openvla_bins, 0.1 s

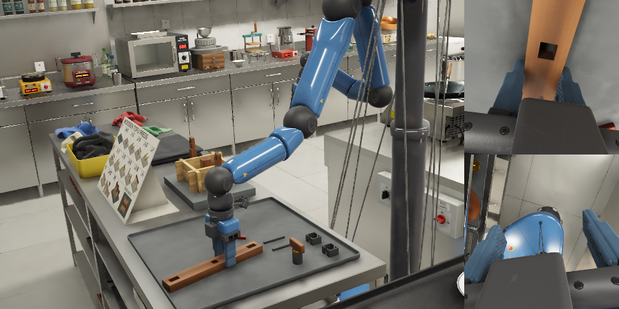R 281 -182 2170, -14 88 45, 60 -29 75, 94. L -19 281 1392, 7 95 30, -59 -21 78, 39. Base. Camera 719, -7 -95 -31

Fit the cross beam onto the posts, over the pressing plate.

128 128 128 128 128 128 255 128 125 128 128 127 128 80 128 128 128
